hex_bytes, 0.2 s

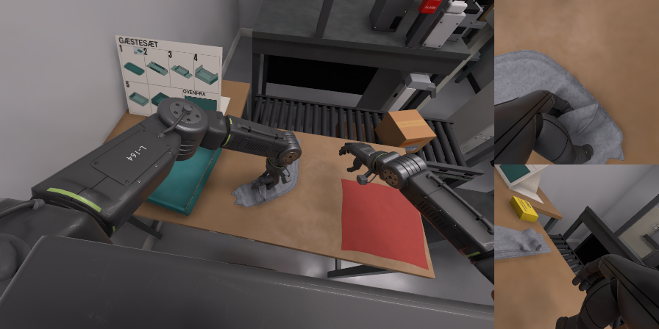R 331 581 363, -5 98 20, -22 -20 95, 47, tips 13 10 104, 18 69 105, 3 69 106, -11 69 102, -23 71 92. L 33 638 288, -76 59 -29, -55 -81 -21, 28, tips 13 -20 104, 17 -59 105, 3 -62 106, -11 -59 102, -23 -61 91. Base. Head 8 59. Camera 1473, 0 86 52, 100 0 0

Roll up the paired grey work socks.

8008008008008008006BD8008008008008008008008008008008008008008008007FD7FD7E68267F37F2A4E800800800800800800808810808800800800800800800800800800800800
